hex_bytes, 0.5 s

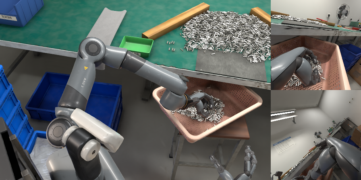R 312 788 436, -8 -5 100, 94 -33 6, 96, tips 17 -13 122, 29 106 124, 6 107 125, -18 107 121. L 315 891 696, 66 70 -28, -40 0 -92, 5, tips 17 -31 108, 25 -61 109, 6 -44 75, -13 -40 66. Camera 1521, 0 73 68, 100 0 0

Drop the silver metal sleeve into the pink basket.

800800800800800800000800800800800800800800800800800800800A5B7F6469800800800C127FF8767FF80E78A800800800800800800800
